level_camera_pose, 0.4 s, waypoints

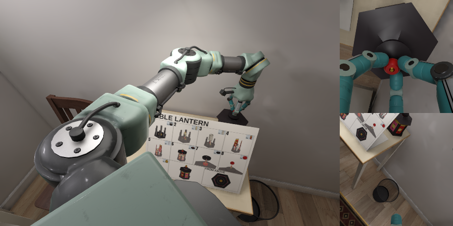R 440 297 -70, -21 52 83, 97 -2 26, 142, tips 0 -82 147, 71 41 147, -71 41 147. L 308 531 511, 0 100 0, -60 1 80, 15, tips 0 11 146, 17 -10 146, -14 -8 146. Base. Head 52 47. Camera 714, 0 73 68, 100 0 0
R610574233479552583597498526142t500500500i500500500m500500500 L577633378500600500440501580015t500500500i500500500m500500500 B500500500 E500500

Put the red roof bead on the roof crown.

L577634378500600500440500580000t501492496i487508493m512505494
